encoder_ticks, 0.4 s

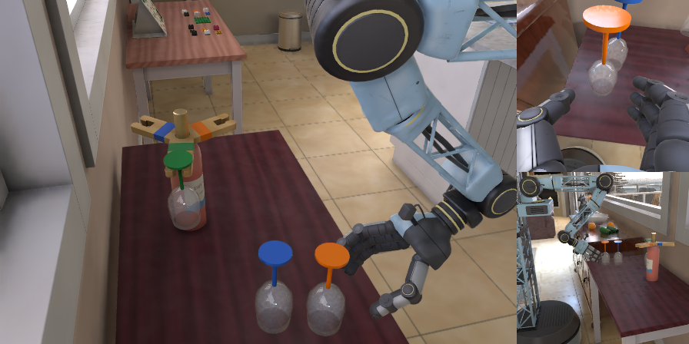R joints 3 86 -20 141 -24 -103 92, 470 -95 84, 80 14 -59, 18 -98 0, 97, tips 0 -62 176, 30 59 178, 0 59 178, -30 59 178. Torso joints 700. Camera 741 451 695, -12 -83 -54, -99 14 0
2081,3022,1824,3649,1780,876,3100,97,0,-62,176,30,59,178,0,59,178,-30,59,178,700

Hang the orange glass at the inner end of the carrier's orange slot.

2079,3016,1829,3638,1784,894,3105,92,0,-57,176,30,55,178,0,56,178,-30,54,179,700
